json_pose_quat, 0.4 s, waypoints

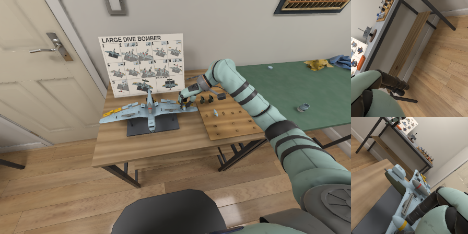R 490 -122 938, -2 19 -98, 5 98 19, 0, tips 13 29 104, 14 46 106, 5 37 53. L 147 555 903, -21 -1 -98, -15 -99 5, 81, tips 13 10 103, 18 -89 104, 3 -90 105. Base. Camera 148 -14 1337, 58 -13 -80, -18 -98 3
{"right": {"position": [0.490, -0.122, 0.938], "rotation": [0.011, -0.025, -0.995, -0.096], "gripper": 0.000, "thumb": [0.013, 0.029, 0.104], "index": [0.014, 0.046, 0.106], "middle": [0.005, 0.037, 0.053]}, "left": {"position": [0.147, 0.555, 0.903], "rotation": [0.015, 0.991, -0.077, -0.107], "gripper": 0.081, "thumb": [0.013, 0.010, 0.103], "index": [0.018, -0.089, 0.104], "middle": [0.003, -0.090, 0.105]}, "base": [0.000, 0.000, 0.000]}

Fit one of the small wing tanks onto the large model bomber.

{"right": {"position": [0.491, -0.122, 0.936], "rotation": [0.013, -0.012, -0.996, -0.091], "thumb": [0.014, 0.039, 0.101], "index": [0.015, 0.035, 0.102], "middle": [0.005, 0.037, 0.054]}, "left": {"position": [0.147, 0.555, 0.904], "rotation": [0.012, 0.991, -0.077, -0.105]}, "base": [0.001, -0.001, 0.000]}
